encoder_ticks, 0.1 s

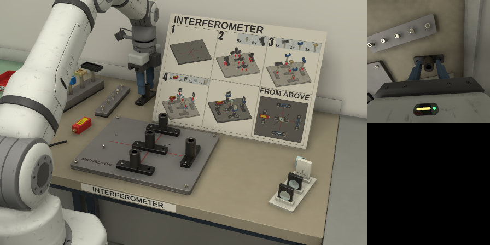R joints 0 53 68 0 59 103, 740 0 41, 0 0 -100, 98 -22 0, 38. Torso joints 491. Base. Camera -489 -426 670, 84 21 -50, 25 -97 1
2048,2651,2819,2048,2721,3215,38,491,0,0,2048

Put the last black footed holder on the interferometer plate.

2048,2650,2821,2048,2720,3216,15,491,0,0,2048
